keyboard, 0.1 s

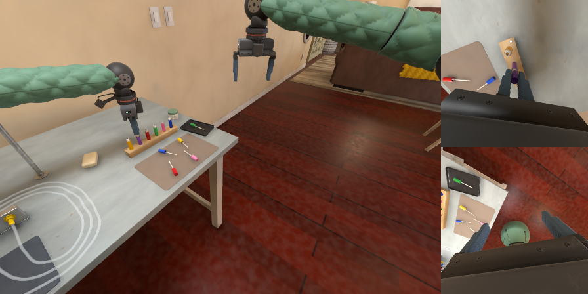R 115 210 676, 0 100 0, 100 0 8, 110. L -338 398 614, -2 100 -1, -36 0 93, 14. Camera 494, 0 62 79, 100 0 0

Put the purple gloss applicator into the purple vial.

L> x5
